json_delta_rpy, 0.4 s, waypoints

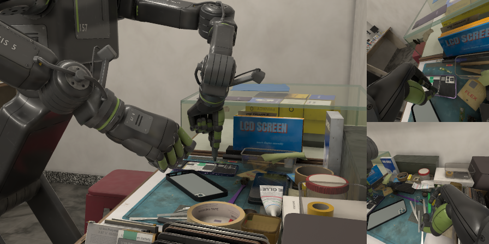R 370 -243 136, 0 65 -76, 100 0 0, 16, tips 17 25 107, 17 69 108, 6 44 74, -10 40 66, -21 39 59. L 383 58 85, 5 7 -100, 55 -83 -3, 1, tips 17 -34 124, 16 -56 126, 6 -45 62, -10 -44 55, -20 -38 54. Base. Camera 609 -901 349, -29 93 -21, 95 30 -1

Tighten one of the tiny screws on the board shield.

{"right": {"position": {"x": 0.3, "y": 0.2, "z": -0.2}, "thumb": {"thumb_x": 0.2, "thumb_y": -0.6, "thumb_z": 0.0}, "index": {"index_x": 0.2, "index_y": 0.6, "index_z": 0.1}, "middle": {"middle_x": 0.0, "middle_y": -0.1, "middle_z": -0.6}, "little": {"little_x": -0.2, "little_y": 0.5, "little_z": -0.4}}, "left": {"position": {"x": -1.6, "y": 0.6, "z": -3.1}, "rotation": {"roll": 0.0, "pitch": 0.3, "yaw": -10.3}, "grip": 0.00, "thumb": {"thumb_x": 1.0, "thumb_y": -18.1, "thumb_z": -6.0}, "index": {"index_x": 3.9, "index_y": 19.3, "index_z": -8.1}, "middle": {"middle_x": 0.0, "middle_y": 0.0, "middle_z": -0.1}, "ring": {"ring_x": -0.2, "ring_y": -0.1, "ring_z": -0.3}, "little": {"little_x": 0.6, "little_y": 0.0, "little_z": 0.1}}, "base": {"forward": 0.2, "left": 0.0, "turn_left": 0.0}}
